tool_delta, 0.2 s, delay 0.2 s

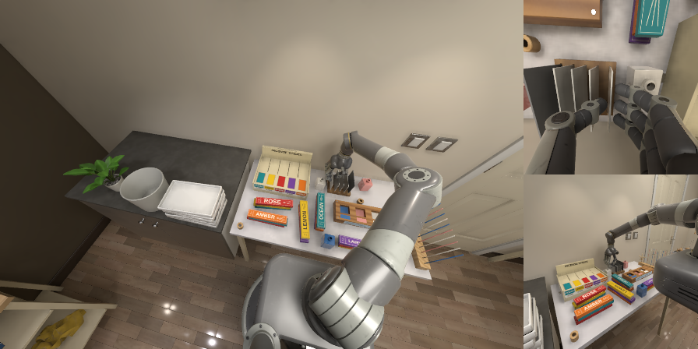R 439 853 645, 0 100 0, -98 0 22, 11, tips 0 -18 176, 30 16 178, 0 16 178, -30 16 178. Base. Camera 950, 0 79 61, 100 0 0

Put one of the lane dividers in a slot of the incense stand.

R500501505500500500499t500502500i500498500m500498500r500498500 B500500500
